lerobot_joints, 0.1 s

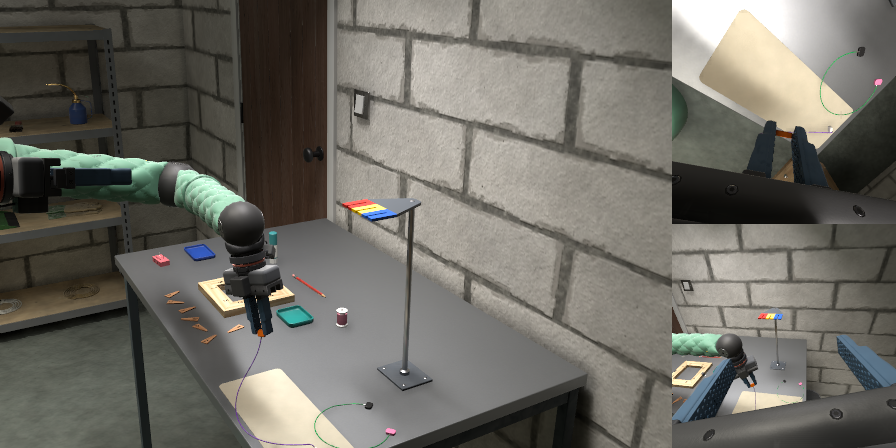R joints 48 40 -14 131 -113 65 3, 691 -165 1366, 67 73 -16, 74 -64 20, 110. L joints 70 46 -72 106 -108 84 123, 802 176 972, 20 -14 -97, 89 -40 24, 18. Torso joints 704. Camera 1147 -1000 1619, -16 93 -33, 99 17 1
{"right_j1.pos": 48.5, "right_j2.pos": 40.4, "right_j3.pos": -14.1, "right_j4.pos": 131.3, "right_j5.pos": -112.9, "right_j6.pos": 64.9, "right_j7.pos": 3.1, "right_grip.pos": 100, "left_j1.pos": 70.0, "left_j2.pos": 45.6, "left_j3.pos": -71.7, "left_j4.pos": 106.3, "left_j5.pos": -108.4, "left_j6.pos": 84.1, "left_j7.pos": 123.1, "left_grip.pos": 17, "t1.pos": 703.6}

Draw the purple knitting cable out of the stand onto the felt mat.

{"right_j1.pos": 48.5, "right_j2.pos": 40.4, "right_j3.pos": -14.2, "right_j4.pos": 131.3, "right_j5.pos": -112.9, "right_j6.pos": 64.9, "right_j7.pos": 3.1, "right_grip.pos": 100, "left_j1.pos": 66.0, "left_j2.pos": 49.0, "left_j3.pos": -70.5, "left_j4.pos": 106.4, "left_j5.pos": -107.3, "left_j6.pos": 79.1, "left_j7.pos": 123.3, "left_grip.pos": 0, "t1.pos": 702.6}
